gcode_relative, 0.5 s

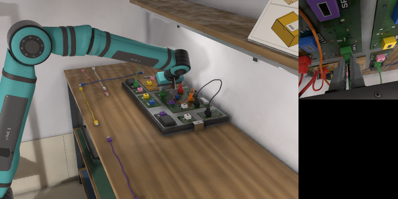R 826 -90 68, 26 62 -74, -92 39 0, 9. Base. Camera -136 -1011 616, 63 66 -41, 72 -69 -1

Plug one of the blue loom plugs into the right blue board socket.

G91 G1 X-1.1 Y-3.5 Z11.7 A-0.2 B-0.4 C-0.3 S29.8
